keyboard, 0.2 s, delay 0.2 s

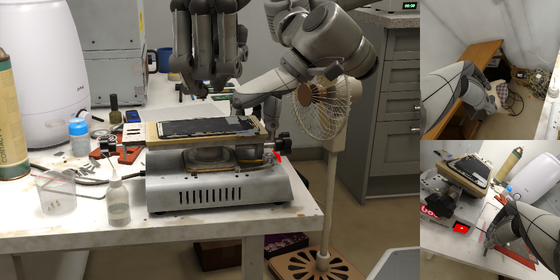R 68 306 713, -7 100 1, -100 -7 2, 0, tips 19 44 122, 20 55 123, 7 48 69, -11 46 62. L -1 118 418, 0 100 0, 49 0 87, 6, tips 17 -35 122, 19 -66 124, 7 -47 80, -11 -44 71. Camera 325, -1 38 93, 100 2 0

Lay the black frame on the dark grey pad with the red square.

R> r7 L> x1
